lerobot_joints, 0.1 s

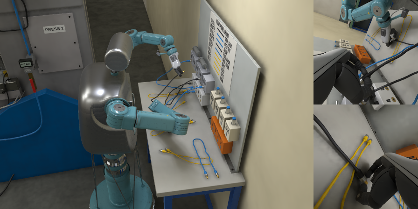R joints 82 7 -112 114 35 -100 104, 380 -20 -3, 2 -26 -97, 100 9 0, 8, tips 17 30 106, 18 64 107, 6 44 74. L joints 109 69 -88 119 108 -56 -50, 459 216 256, 44 0 -90, 0 100 0, 2, tips 18 -34 107, 19 -57 108, 7 -45 63. Torso joints 318. Base. Camera 108 -1332 1245, 10 79 -61, 99 -14 -2
{"right_j1.pos": 82.1, "right_j2.pos": 6.5, "right_j3.pos": -111.7, "right_j4.pos": 113.6, "right_j5.pos": 35.4, "right_j6.pos": -100.3, "right_j7.pos": 104.0, "right_grip.pos": 9, "right_thumb_x.pos": 17.1, "right_thumb_y.pos": 30.2, "right_thumb_z.pos": 106.0, "right_index_x.pos": 17.8, "right_index_y.pos": 63.6, "right_index_z.pos": 107.1, "right_middle_x.pos": 6.5, "right_middle_y.pos": 43.5, "right_middle_z.pos": 74.1, "left_j1.pos": 109.4, "left_j2.pos": 69.5, "left_j3.pos": -88.2, "left_j4.pos": 118.8, "left_j5.pos": 108.5, "left_j6.pos": -56.4, "left_j7.pos": -50.2, "left_grip.pos": 2, "left_thumb_x.pos": 17.8, "left_thumb_y.pos": -34.2, "left_thumb_z.pos": 107.0, "left_index_x.pos": 19.0, "left_index_y.pos": -57.0, "left_index_z.pos": 108.0, "left_middle_x.pos": 6.6, "left_middle_y.pos": -45.3, "left_middle_z.pos": 62.7, "t1.pos": 317.9, "forward.pos": 0.0, "left.pos": 0.0, "turn_left.pos": 0.0}

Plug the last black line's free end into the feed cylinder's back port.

{"right_j1.pos": 82.1, "right_j2.pos": 6.5, "right_j3.pos": -111.8, "right_j4.pos": 113.7, "right_j5.pos": 35.4, "right_j6.pos": -100.3, "right_j7.pos": 104.1, "right_grip.pos": 6, "right_thumb_x.pos": 17.1, "right_thumb_y.pos": 33.2, "right_thumb_z.pos": 107.0, "right_index_x.pos": 17.8, "right_index_y.pos": 60.6, "right_index_z.pos": 108.1, "right_middle_x.pos": 6.5, "right_middle_y.pos": 43.2, "right_middle_z.pos": 73.6, "left_j1.pos": 109.4, "left_j2.pos": 69.4, "left_j3.pos": -88.2, "left_j4.pos": 118.8, "left_j5.pos": 108.5, "left_j6.pos": -56.4, "left_j7.pos": -50.2, "left_grip.pos": 0, "left_thumb_x.pos": 19.0, "left_thumb_y.pos": -43.8, "left_thumb_z.pos": 102.6, "left_index_x.pos": 20.4, "left_index_y.pos": -47.9, "left_index_z.pos": 102.8, "left_middle_x.pos": 6.6, "left_middle_y.pos": -45.2, "left_middle_z.pos": 62.7, "t1.pos": 317.9, "forward.pos": 0.0, "left.pos": 0.1, "turn_left.pos": 0.0}
